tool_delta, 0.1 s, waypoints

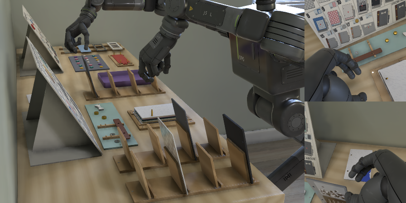R -278 363 1657, 28 76 -59, -96 18 -23, 26, tips 15 26 125, 24 67 126, 6 68 125, -10 40 66, -21 39 59. L 14 346 1233, 18 90 41, 90 -31 29, 34, tips 15 -22 124, 24 -71 125, 6 -71 126, -10 -40 66, -21 -39 60. Base. Camera 531, 0 33 94, 100 0 0

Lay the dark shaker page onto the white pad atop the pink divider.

R502500501500500501501t500500500i500500500m499500500r500500500l501500499 L500500500500500500501t500500500i500500500m500500500r500500500l500500500 B500500500
